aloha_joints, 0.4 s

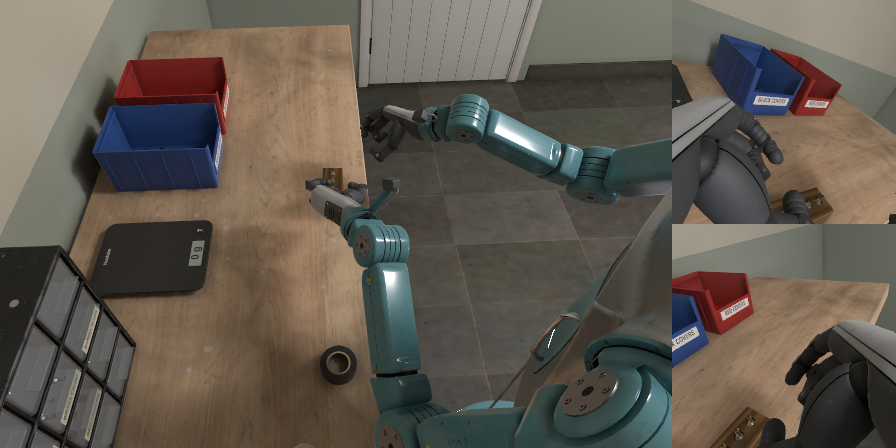R joints 39 17 -31 97 11 -62 85, 627 -100 116, 40 63 -67, 85 -53 1, 22, tips 16 21 106, 17 73 108, 6 44 74. L joints 31 13 -36 102 1 -49 100, 589 19 127, 45 -79 -43, -87 -50 1, 18, tips 17 -24 107, 17 -70 108, 6 -44 74. Torso joints 347. Camera 155 494 809, 43 -45 -78, -74 -68 -1
[0.534, 0.223, -0.622, 1.786, 0.009, -0.855, 1.745, 0.19, 0.017, -0.024, 0.107, 0.017, -0.070, 0.108, 0.006, -0.044, 0.074, 0.673, 0.293, -0.538, 1.690, 0.187, -1.083, 1.480, 0.23, 0.016, 0.021, 0.106, 0.017, 0.073, 0.108, 0.006, 0.044, 0.074, 0.347]

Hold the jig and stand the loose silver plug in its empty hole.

[0.528, 0.228, -0.620, 1.801, 0.013, -0.861, 1.743, 0.20, 0.017, -0.023, 0.107, 0.016, -0.070, 0.108, 0.006, -0.044, 0.074, 0.670, 0.298, -0.535, 1.708, 0.194, -1.096, 1.479, 0.20, 0.017, 0.023, 0.106, 0.017, 0.072, 0.108, 0.006, 0.044, 0.073, 0.347]
